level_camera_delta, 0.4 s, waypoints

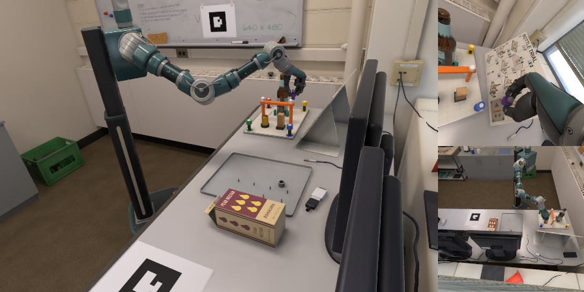R 287 446 1212, 1 100 0, 94 -1 35, 20, tips 15 27 124, 24 62 126, 6 61 125, -10 42 56, -22 42 51. Base. Camera 1420, -5 49 87, 99 10 0

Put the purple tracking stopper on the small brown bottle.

R513456648500479500485t501510498i499494498m500497499r500500500l500500501 B500500500
